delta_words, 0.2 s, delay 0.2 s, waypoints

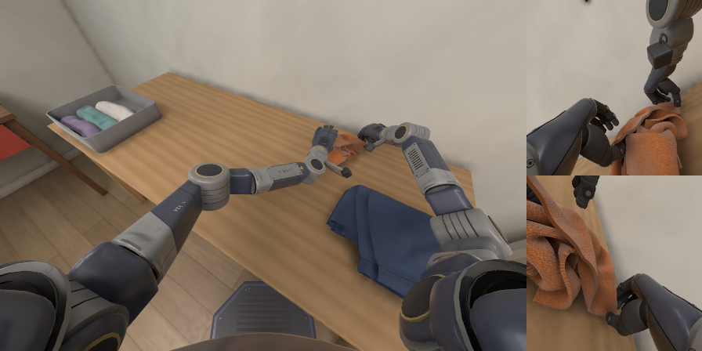R 446 525 588, 22 94 27, -33 -19 93, 11, tips 14 36 124, 21 62 125, 4 62 125, -13 63 121, -28 64 109. L 264 470 543, 34 67 66, -30 74 -60, 32, tips 15 -23 124, 21 -71 125, 4 -70 125, -13 -70 121, -28 -73 110. Base. Head 0 52. Camera 1342, 0 79 62, 100 0 0

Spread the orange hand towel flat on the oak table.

R down 4 tipaway 0 close 11t503515495i499492498m500495498r500495500l500495500 L left 3 down 7 near 5 tipnear 1 close 12t500494500i500506500m500504500r500507500l500508500 B500500500 E501500
